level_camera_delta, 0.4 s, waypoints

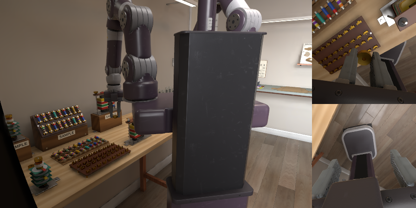R 186 195 1014, 0 100 0, 99 0 16, 94. L -204 302 929, -1 100 -1, 99 1 16, 26. Base. Camera 498, 0 26 97, 100 0 0

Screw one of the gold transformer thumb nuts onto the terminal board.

R500500500500500500500 L553505556501514499489 B499500500
